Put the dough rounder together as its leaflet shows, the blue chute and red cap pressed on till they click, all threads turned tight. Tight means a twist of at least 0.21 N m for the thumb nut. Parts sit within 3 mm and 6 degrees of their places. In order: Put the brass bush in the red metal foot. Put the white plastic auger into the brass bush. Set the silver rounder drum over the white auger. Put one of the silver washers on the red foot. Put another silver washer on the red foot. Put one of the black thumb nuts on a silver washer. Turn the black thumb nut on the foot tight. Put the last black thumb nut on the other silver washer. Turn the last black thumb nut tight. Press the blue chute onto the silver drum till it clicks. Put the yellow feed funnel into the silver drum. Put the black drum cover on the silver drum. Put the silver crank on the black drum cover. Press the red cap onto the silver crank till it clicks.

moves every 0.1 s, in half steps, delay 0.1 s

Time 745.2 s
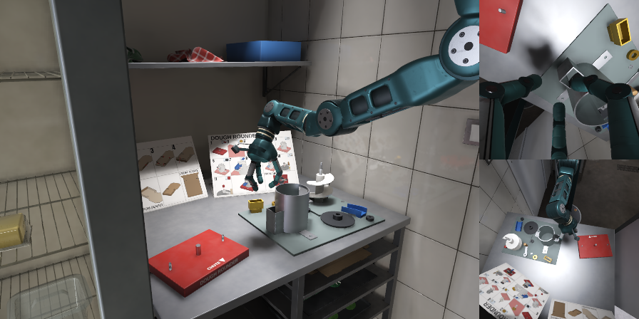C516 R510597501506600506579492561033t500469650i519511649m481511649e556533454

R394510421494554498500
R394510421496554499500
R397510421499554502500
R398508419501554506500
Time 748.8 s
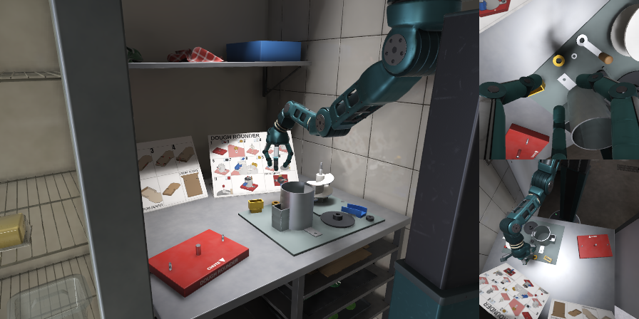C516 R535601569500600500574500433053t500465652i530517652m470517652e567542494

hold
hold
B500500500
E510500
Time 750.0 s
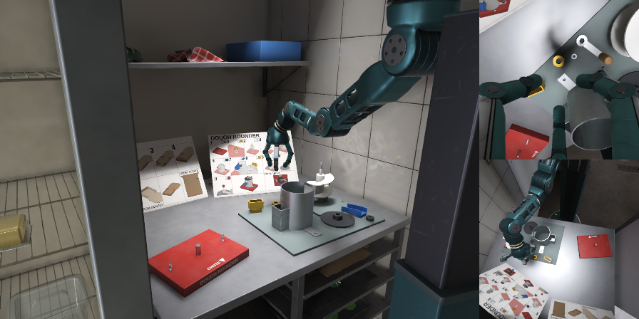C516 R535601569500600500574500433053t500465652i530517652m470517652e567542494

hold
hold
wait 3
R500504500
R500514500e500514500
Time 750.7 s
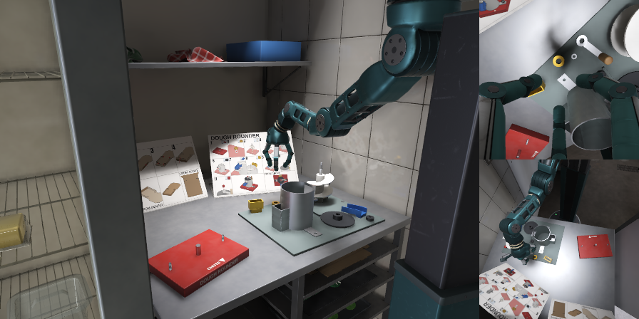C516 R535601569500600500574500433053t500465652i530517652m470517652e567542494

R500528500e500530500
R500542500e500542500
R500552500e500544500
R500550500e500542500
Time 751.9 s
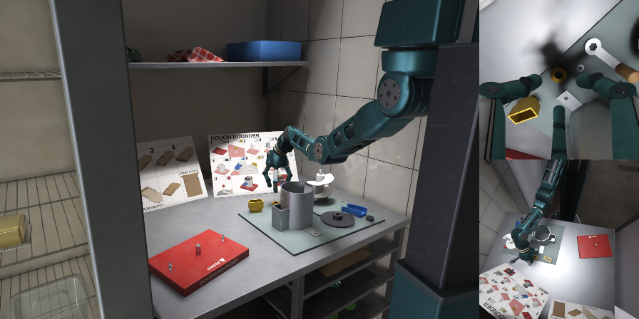C516 R535627569500600500574500433053t500465652i530517652m470517652e567567494

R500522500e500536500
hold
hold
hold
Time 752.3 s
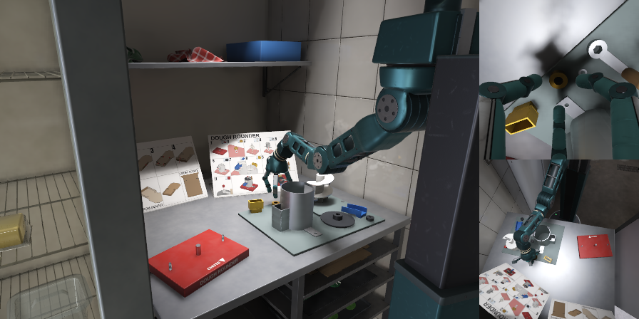C516 R535630569500600500574500433053t500465652i530517652m470517652e567572494

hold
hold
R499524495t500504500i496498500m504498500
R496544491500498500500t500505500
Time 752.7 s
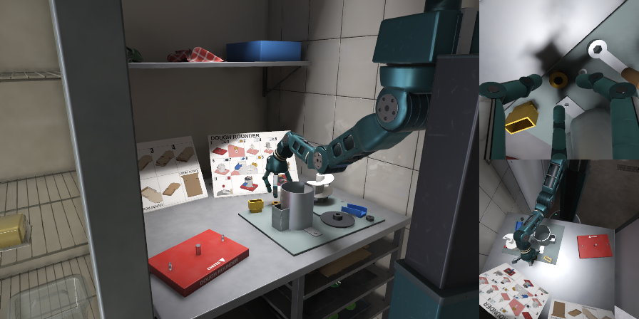C516 R534632569500600500574500433051t500466652i530517652m471517652e567572494

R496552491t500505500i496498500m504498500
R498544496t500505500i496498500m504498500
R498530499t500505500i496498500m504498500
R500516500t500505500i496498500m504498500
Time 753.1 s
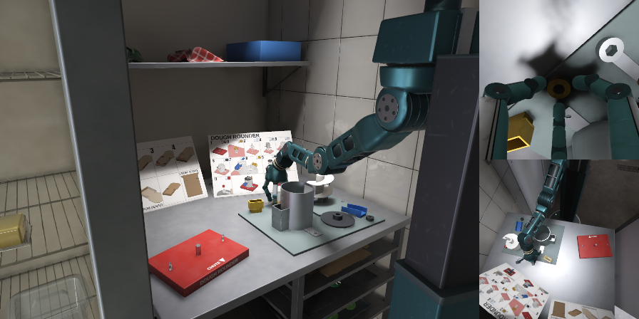C516 R534641567500600500575500434039t500473652i525514652m476514652e567572494

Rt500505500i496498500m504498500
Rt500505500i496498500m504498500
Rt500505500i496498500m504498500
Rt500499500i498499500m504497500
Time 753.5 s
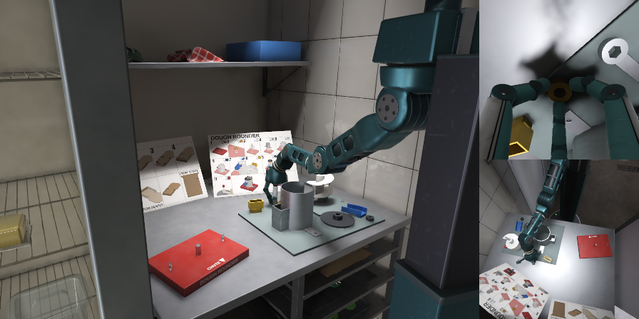C516 R534642567500600500575500434030t500477653i521512653m480512653e567572494

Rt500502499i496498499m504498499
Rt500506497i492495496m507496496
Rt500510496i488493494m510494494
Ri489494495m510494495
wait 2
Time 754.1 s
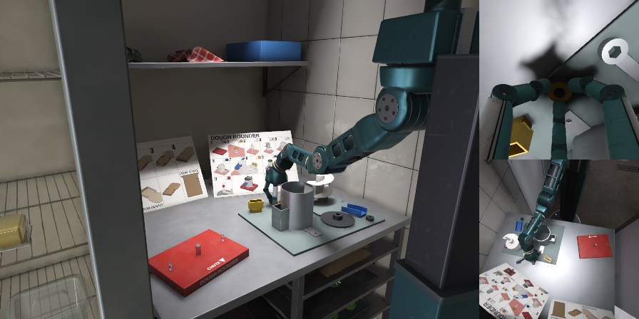C516 R534642567500600500575500434027t500478652i520511652m481511652e567572494

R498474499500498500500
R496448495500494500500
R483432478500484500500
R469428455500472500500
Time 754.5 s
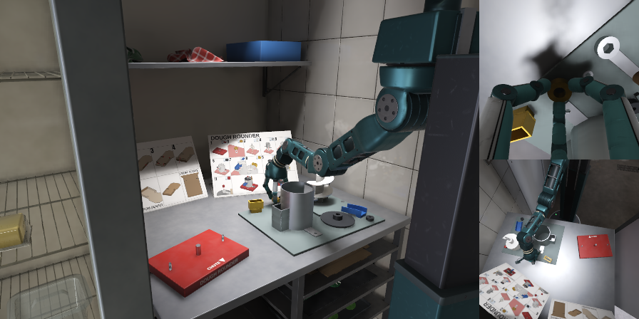C516 R532633565500600500579500438028t500478652i520511652m481511652e567575492

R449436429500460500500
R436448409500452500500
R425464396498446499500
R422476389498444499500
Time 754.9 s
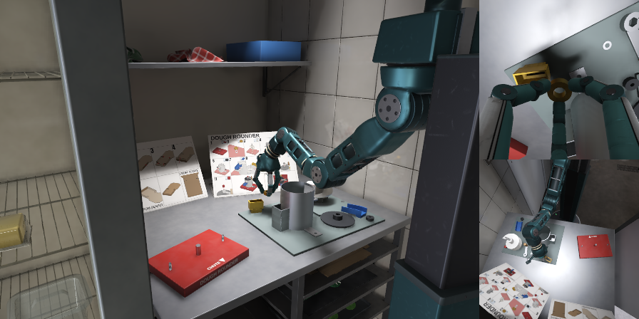C516 R520622547500600501595500468027t500478652i520511652m481511652e562582483

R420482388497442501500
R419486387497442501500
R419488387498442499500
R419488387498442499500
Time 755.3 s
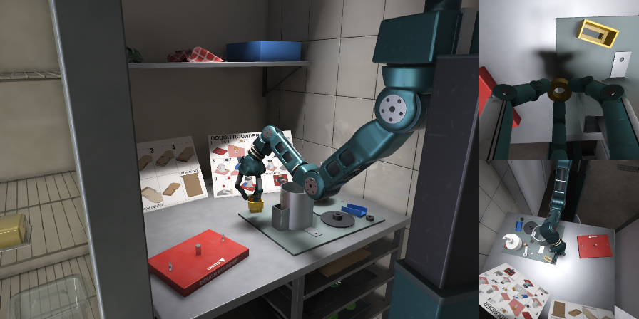C516 R503618523500600501600500510027t500478652i520511652m481511652e555586474

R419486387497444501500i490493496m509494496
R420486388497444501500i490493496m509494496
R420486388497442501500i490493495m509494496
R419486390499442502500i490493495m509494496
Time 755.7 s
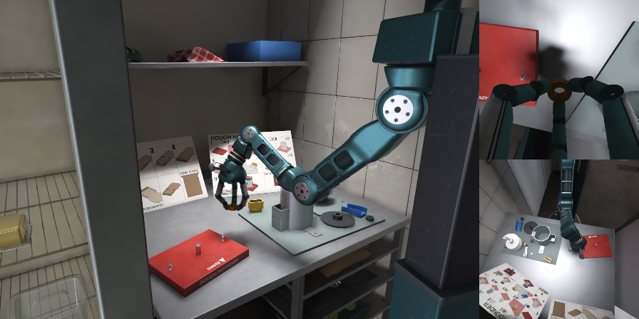C516 R486615499500600500586500551028t500478652i520511652m481511652e545585467

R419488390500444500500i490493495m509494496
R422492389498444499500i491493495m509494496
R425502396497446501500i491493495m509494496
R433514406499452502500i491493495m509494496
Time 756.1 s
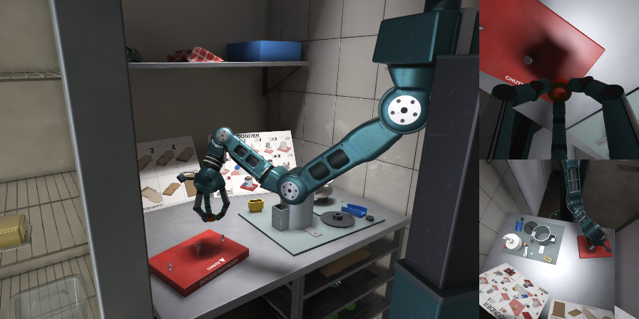C516 R469614476501600500558500581028t500478652i520511652m481511652e532579459

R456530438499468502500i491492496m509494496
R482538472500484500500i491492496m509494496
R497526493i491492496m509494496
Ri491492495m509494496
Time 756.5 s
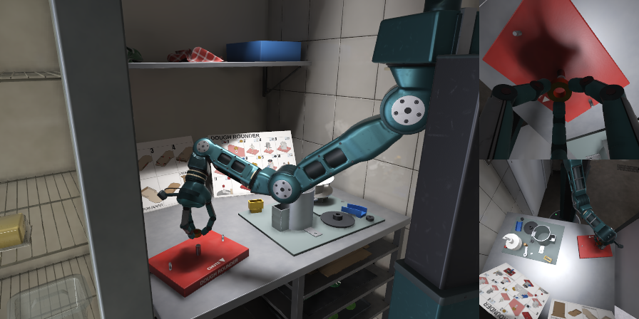C516 R463621467501600500544499590028t500478652i520511652m481511652e528578455

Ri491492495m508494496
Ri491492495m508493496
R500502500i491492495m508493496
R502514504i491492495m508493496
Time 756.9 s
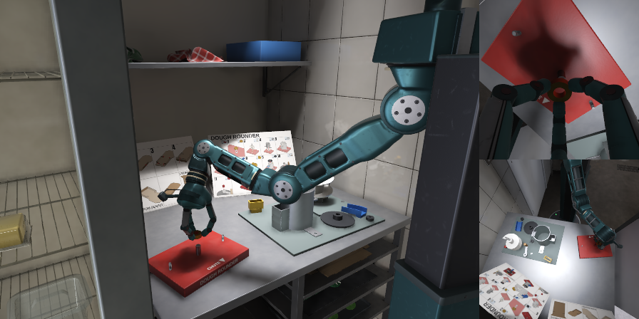C516 R463621467500600500545500589027t500478652i520511652m481511652e529578455

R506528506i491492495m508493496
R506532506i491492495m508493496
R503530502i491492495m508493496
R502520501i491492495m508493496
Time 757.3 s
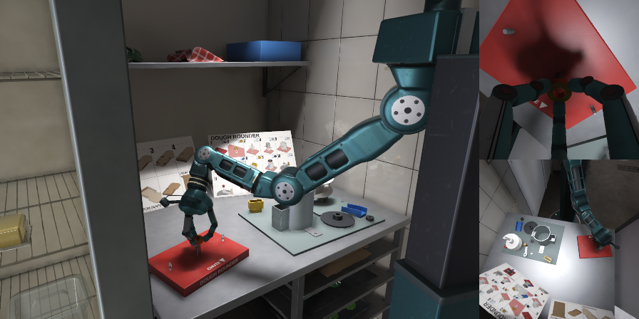C516 R464627468500600500545500589027t500478652i520511652m481511652e530579455

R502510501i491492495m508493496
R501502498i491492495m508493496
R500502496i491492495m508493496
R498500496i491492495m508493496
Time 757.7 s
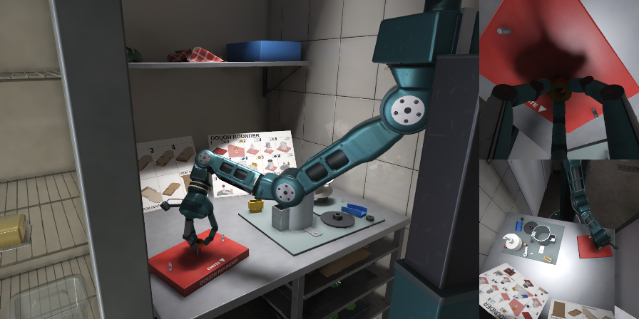C516 R464629467500600500545500589027t500478652i520511652m481511652e530580455

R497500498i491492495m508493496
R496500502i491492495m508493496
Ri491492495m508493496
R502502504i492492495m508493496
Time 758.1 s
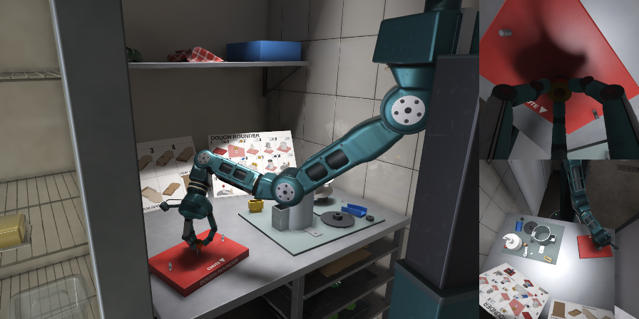C516 R463629468500600500545500589027t500478652i520511652m481511652e530579455

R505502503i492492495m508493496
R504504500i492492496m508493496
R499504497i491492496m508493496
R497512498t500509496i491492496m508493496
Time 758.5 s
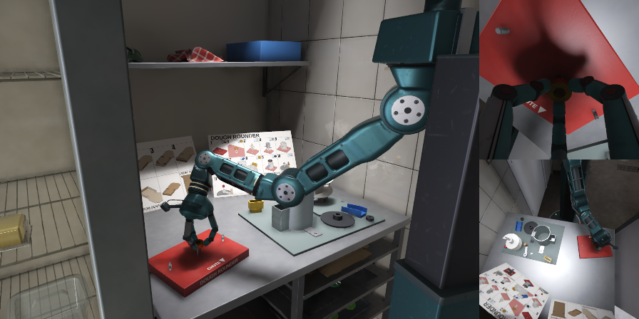C516 R464629468500600500545500589028t500478652i520512652m481511652e530580455

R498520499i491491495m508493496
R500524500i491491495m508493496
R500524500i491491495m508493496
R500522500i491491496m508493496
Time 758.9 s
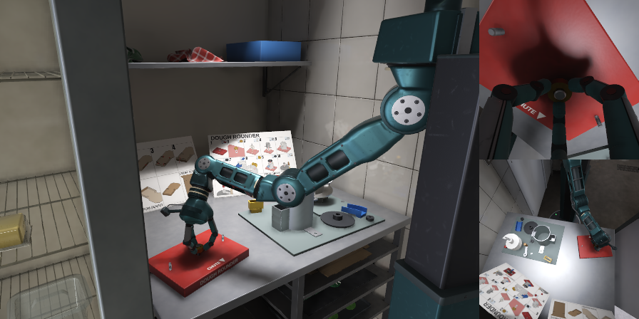C516 R464634468500600500545500589027t500479652i520511652m481511652e531580455

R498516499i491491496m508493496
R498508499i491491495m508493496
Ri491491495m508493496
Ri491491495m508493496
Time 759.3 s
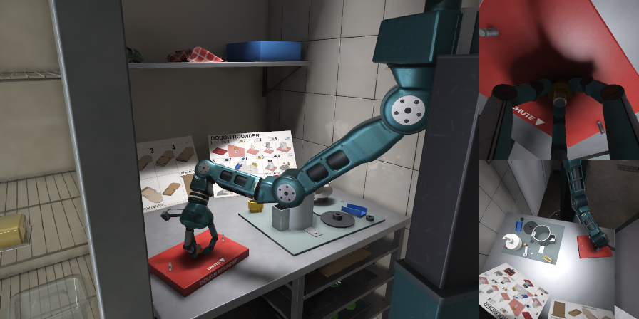C516 R464636468500600500545500589027t500479652i520511652m481511652e531580455

Ri491491495m508493496
R500500500t500507497i493493496m506495497
Rt500502499i498498499m502498499
Rt500499500i501500500m499500500
Rt500499500i501501500
R500496500t500498500i501501500m499501500
R500478500t500499500
R503458502
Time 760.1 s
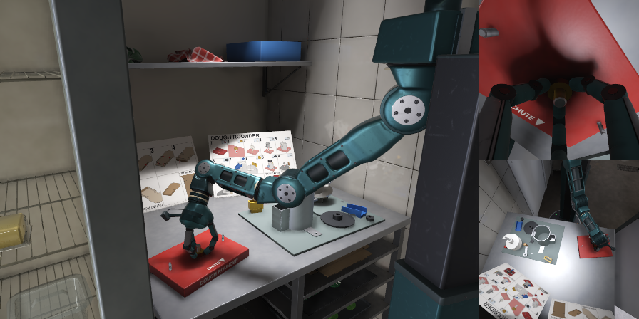C516 R464636468500600500545500589032t500476652i522513652m479512652e531580455

R517442515500506500500t500499500
R533436534500514500500m499500500
R556442562500522500500t500498500
R574450587500530500500
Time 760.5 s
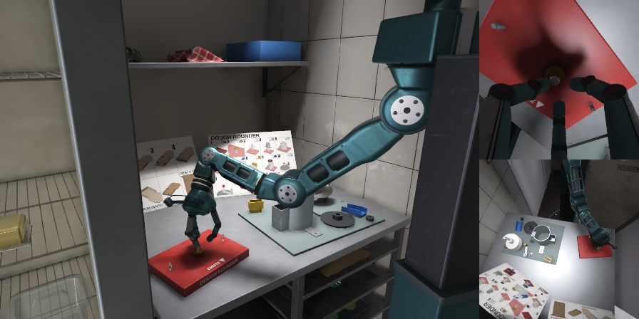C516 R468623473500600500551500586033t500475652i522513652m479512652e535582458

R578460603498532499500
R575466611498532499500
R571470614501532498500
R571472614501532498500
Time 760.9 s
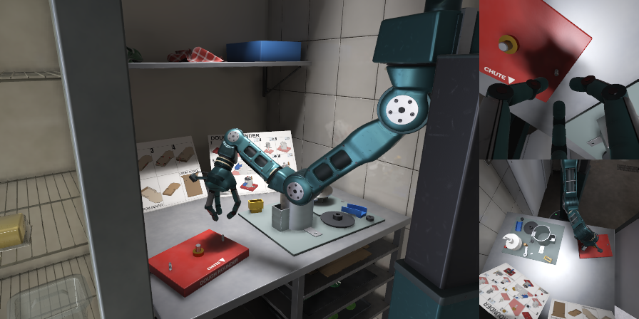C516 R485615495499600500570501572034t500474652i522513652m478513652e543583469

R572472612501532498500
R577472612500530500500
R582474608500528500500
R587474602501528498500
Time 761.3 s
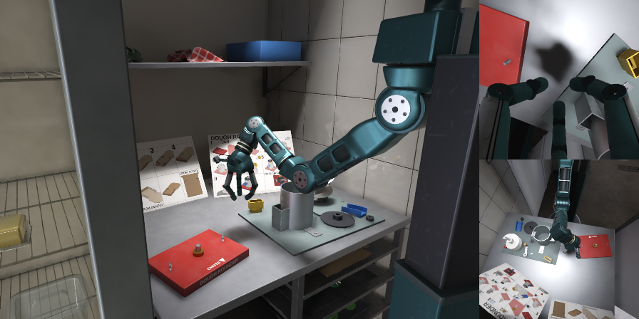C516 R501609519500600499584501554034t500474652i522513652m478513652e552578482

R593474597501530498500
R598474590503530499500
R604472582502530501500
R611472575500530500500
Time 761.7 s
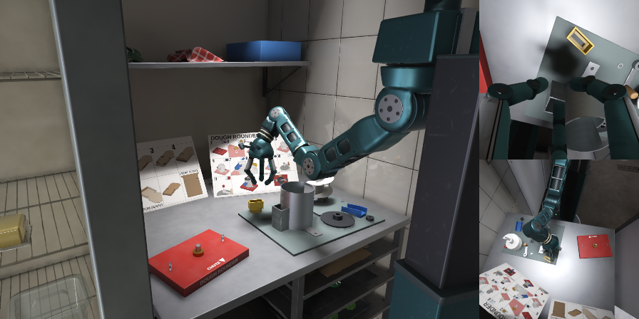C516 R521603540500600500594500534034t500474652i522513652m478513652e563573492

R615472568501530498500
R617472562501530498500
R618470560500532500500
R619470558500534500500
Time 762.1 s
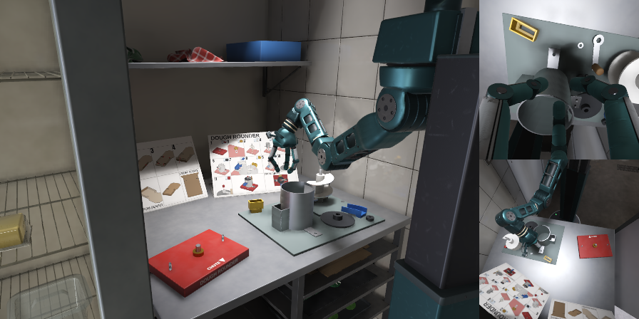C516 R546597554500600500599500512034t500474652i522513652m478513652e576568499

R620470561501536498500
R616474564501536498500
R605484566501532498500
R587496565501528498500
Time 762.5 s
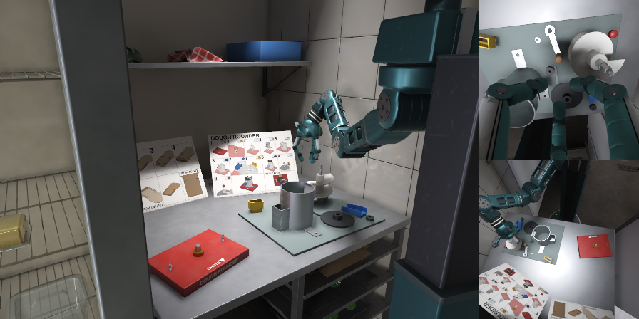C516 R571591568500600500599500485034t500474652i522513652m478513652e590557505

R558514547503520499500
R529528525502510501500
R508524510
hold
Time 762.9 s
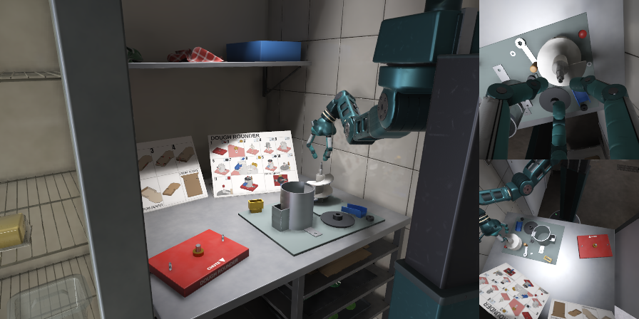C516 R582594576499600499596500473034t500474652i522513652m478513652e594552507

R497502501501500498500
hold
hold
R498528499500504500500t500502500i498499500m502499500
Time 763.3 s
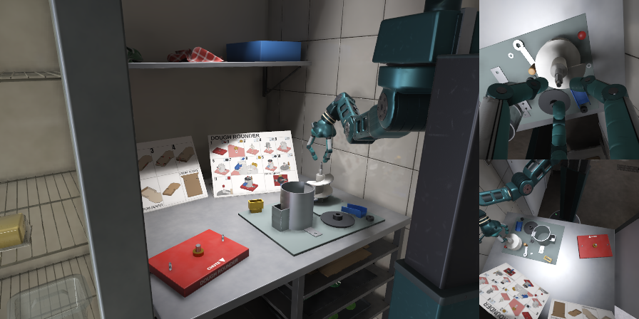C516 R582595577500600500596500473034t500474652i522513652m478513652e594552508

R498556499500506500500t500504500i496498500m504498500
R497566501
R499556502t500504500i496498500m504498500
R500538500t500504500i496498500m504498500
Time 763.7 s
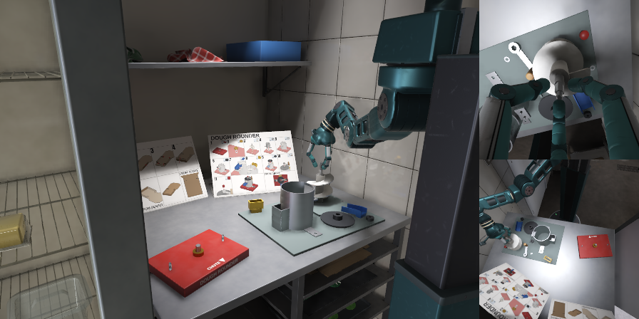C516 R582606577500600500596500471027t500478652i519511652m481511652e594556506

R500520500t500504500i496498500m504498500
R500508500t500504500i496498500m504498500
R500502500500502500500t500504500i496498500m504498500
Rt500504500i496498500m504498500
